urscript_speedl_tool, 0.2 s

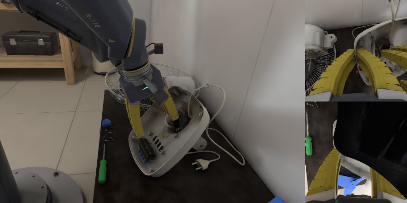R 24 307 461, 31 94 13, 87 -34 35, 81. L 51 285 571, 70 70 12, 15 1 -99, 0. Camera 432, 2 46 89, 100 -5 0

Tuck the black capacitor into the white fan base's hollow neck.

speedl(in_tool([0.000, 0.055, 0.063, 0.00, 0.00, 0.00]), a=5) # right
rq_move(71) # right
speedl(in_tool([0.000, 0.000, 0.000, 0.00, 0.00, 0.00]), a=5) # left
rq_move(254) # left
